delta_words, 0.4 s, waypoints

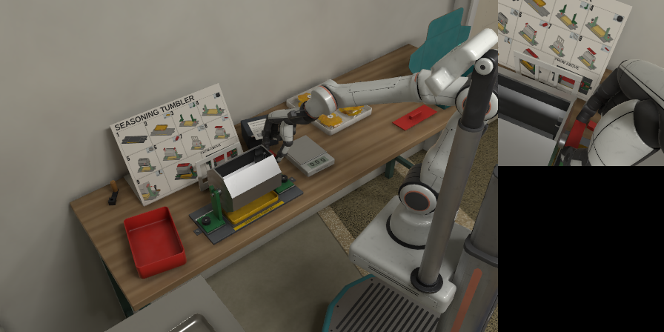R 10 1046 1252, -29 94 -20, -58 0 81, 24, tips 23 35 177, 21 97 178, 9 65 88, -14 62 78, -32 60 71. Base. Camera 1218, -4 66 75, 100 7 0

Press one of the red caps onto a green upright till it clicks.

R down 10 tipaway 0 close 15t501524494i504476493m500500500r499500500l501499500
